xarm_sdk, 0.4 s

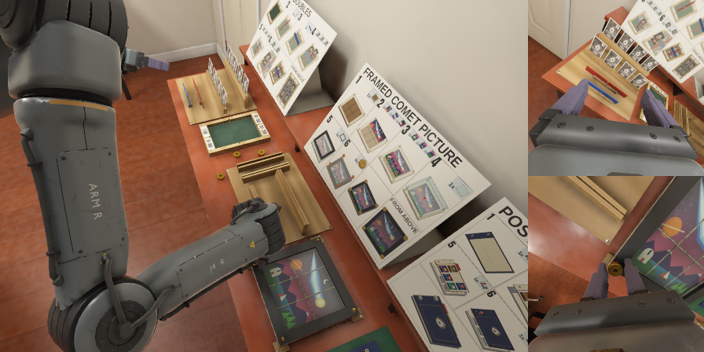R 166 -394 35, 0 -1 -100, 36 -93 1, 31. L 394 326 172, 80 -26 -53, -8 -94 34, 94. Base. Camera -54 -654 807, 44 45 -78, 71 -70 -1
right.set_servo_cartesian([166.0, -393.8, 35.3, 179.5, 0.2, 20.9])
right.set_gripper_position(281)
left.set_servo_cartesian([394.2, 326.3, 171.6, 147.4, -50.7, 21.4])
left.set_gripper_position(850)
base.move(0.0, 0.0, 0.0)

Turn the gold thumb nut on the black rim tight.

right.set_servo_cartesian([166.1, -393.9, 35.8, 179.9, -0.1, 30.8])
right.set_gripper_position(145)
left.set_servo_cartesian([394.3, 326.9, 171.9, 147.5, -50.7, 21.3])
base.move(-0.1, 0.0, 0.0)
